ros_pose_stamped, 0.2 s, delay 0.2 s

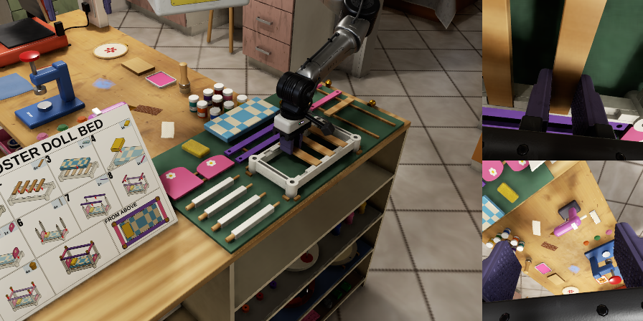R 489 -373 475, 0 0 -100, 0 -100 0, 94. L 549 89 62, 0 0 -100, 40 -91 0, 23. Base. Camera 1442 -395 817, -73 28 -63, 35 94 1
right_pose: {position: {x: 0.4895, y: -0.3727, z: 0.4753}, orientation: {x: 1.000, y: 0.000, z: 0.000, w: 0.000}}
right_gripper: {position: 0.0940}
left_pose: {position: {x: 0.5489, y: 0.0885, z: 0.0615}, orientation: {x: -0.978, y: -0.207, z: 0.000, w: 0.001}}
left_gripper: {position: 0.0228}
base: {forward: 0.0000, left: 0.0000, turn_left: 0.000}

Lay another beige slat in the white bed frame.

right_pose: {position: {x: 0.4894, y: -0.3725, z: 0.4757}, orientation: {x: 1.000, y: 0.000, z: 0.000, w: 0.000}}
left_pose: {position: {x: 0.5482, y: 0.0889, z: 0.0599}, orientation: {x: -0.978, y: -0.206, z: 0.000, w: 0.001}}
left_gripper: {position: 0.0358}
base: {forward: -0.0001, left: 0.0001, turn_left: 0.000}
